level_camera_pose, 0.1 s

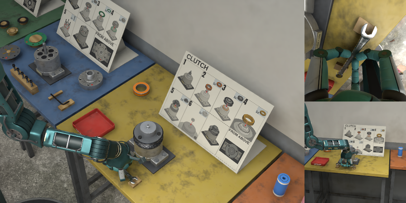R -117 1339 920, 2 100 7, -74 6 -67, 11, tips 0 -21 138, 9 5 133, -9 5 133. Camera 2177, 0 72 69, 100 0 0
R471835480502600507426506433011t500500500i500500500m500500500

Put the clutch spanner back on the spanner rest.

R471835480502600504427504432000t500507496i499500499m501500499
